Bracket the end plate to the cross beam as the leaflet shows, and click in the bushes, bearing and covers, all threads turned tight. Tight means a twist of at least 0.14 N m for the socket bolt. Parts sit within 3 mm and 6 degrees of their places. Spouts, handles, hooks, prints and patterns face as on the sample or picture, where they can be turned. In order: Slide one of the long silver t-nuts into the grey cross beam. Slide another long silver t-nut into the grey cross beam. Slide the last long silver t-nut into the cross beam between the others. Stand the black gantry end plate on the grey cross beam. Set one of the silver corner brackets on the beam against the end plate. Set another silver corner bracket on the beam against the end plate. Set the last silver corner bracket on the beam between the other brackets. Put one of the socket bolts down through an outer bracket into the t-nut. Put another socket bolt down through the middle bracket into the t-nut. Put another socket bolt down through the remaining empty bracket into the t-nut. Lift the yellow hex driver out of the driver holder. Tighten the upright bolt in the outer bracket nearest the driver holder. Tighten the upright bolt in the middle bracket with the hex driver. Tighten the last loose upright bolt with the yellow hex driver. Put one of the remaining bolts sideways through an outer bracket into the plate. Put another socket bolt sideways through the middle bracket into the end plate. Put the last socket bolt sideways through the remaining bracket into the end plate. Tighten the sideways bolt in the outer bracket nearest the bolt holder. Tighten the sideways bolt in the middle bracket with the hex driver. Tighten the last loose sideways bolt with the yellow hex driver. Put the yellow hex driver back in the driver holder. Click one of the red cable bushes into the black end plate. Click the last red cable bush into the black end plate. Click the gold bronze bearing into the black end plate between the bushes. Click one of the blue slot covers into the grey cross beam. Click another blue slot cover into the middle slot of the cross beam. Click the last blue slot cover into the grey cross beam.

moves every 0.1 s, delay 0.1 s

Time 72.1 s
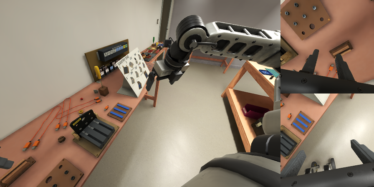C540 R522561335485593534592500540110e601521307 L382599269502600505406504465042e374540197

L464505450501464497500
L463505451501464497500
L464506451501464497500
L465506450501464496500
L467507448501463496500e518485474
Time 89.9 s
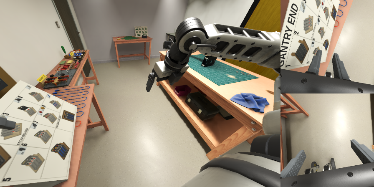C540 R522562335485593534592500540110e601521307 L407560285485593534592500540027e373539216

hold
hold
L495499498500496498515
L488498495500490496500
L478497489500482493500
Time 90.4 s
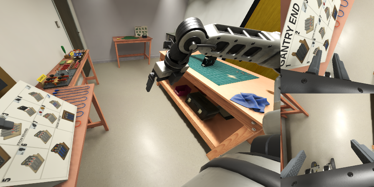C540 R522562335485593534592500540110e601521306 L406560285485593534590498544041e373539215

L469496484500473490500
L460495480500466487500
L455494478499462485500
L454497477499460485500
L456502478499460486500
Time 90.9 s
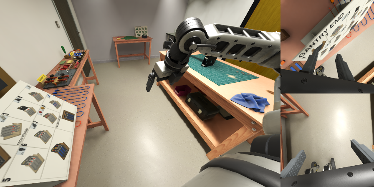C540 R522562335485593534592500540110e601521306 L386557275490596525549483585042e373536201

L458509479499459487500
L460516480498459488500
L462521481497459489500
L463524482496459490500
L463526482495458491500
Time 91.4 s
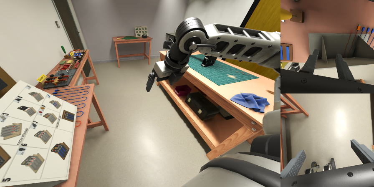C540 R522562335485593534592500540110e601521306 L364565265497599516472484595042e376533189

L463527481495458492500
L465527480494458493500
L468529479494458493500
L474533477493458494500
L480537473493458495500
